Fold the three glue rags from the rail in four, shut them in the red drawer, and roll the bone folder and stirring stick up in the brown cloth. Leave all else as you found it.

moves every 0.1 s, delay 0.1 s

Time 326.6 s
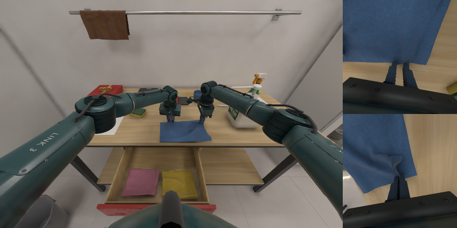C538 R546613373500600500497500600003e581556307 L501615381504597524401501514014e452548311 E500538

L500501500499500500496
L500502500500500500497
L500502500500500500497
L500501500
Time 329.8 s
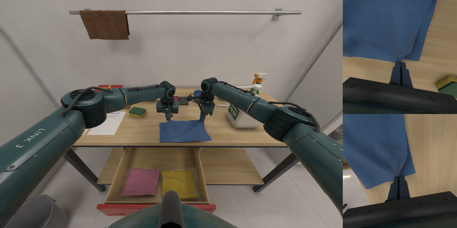C538 R546609373500600500496500600003e581554307 L497609378501597524400500505002e445544312 E500538

L494500499500493500500
R501501500 L497501500500495500500
R500503501 L499503501
R500505501 L500505501
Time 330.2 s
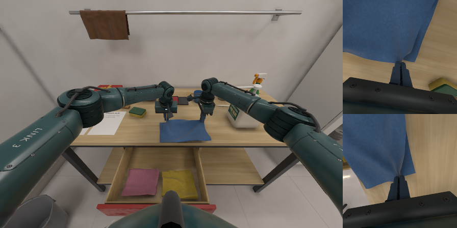C538 R546609374500600500496500600003e581555307 L495610378500597524400500498002e444544312 E500538

R499507501 L500507502
R500508500 L500509503
R500508500 L500509503
R500506501 L500506502
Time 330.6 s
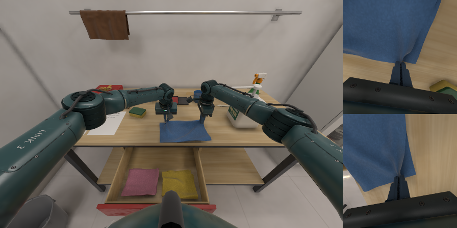C538 R546613374500600500496500600003e580556307 L495613379500597524400500498002e446546312 E500538

L500503501
hold
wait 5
R500501501
hold
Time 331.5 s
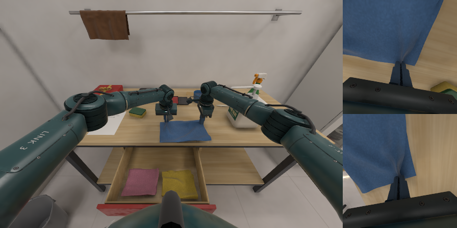C538 R546613374500600500496500600003e580556307 L495614380500597524400500498002e446546312 E500538

R500501500
hold
R501501500500500500540 L500500500500500500540
R500500500500500500540 L500500500500500500540
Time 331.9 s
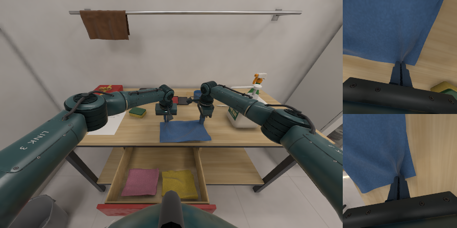C538 R546613374500600500496500600003e580556307 L495614380500597524400500498002e446546312 E500538

R500500500500500500540 L500500500500500500540
R500500500500500500537 L500500500500500500536
hold
hold
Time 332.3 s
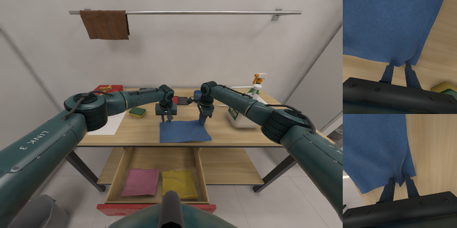C538 R547613374500600500496500600036e580556307 L495614380500597524400500498037e446546312 E500538

hold
hold
hold
R500499500 L500499500
R500498500 L500498500
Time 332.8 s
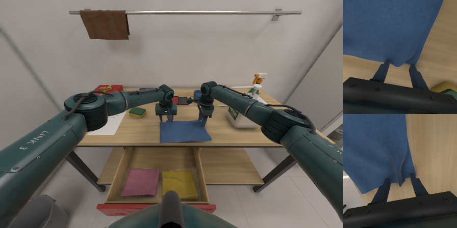C538 R546613374500600500496500600051e580556307 L495614379500597524400500498050e446546312 E500538

R500497500 L500497500
R500497500 L500497500
R500495500 L500495500
R500492500 L500492500
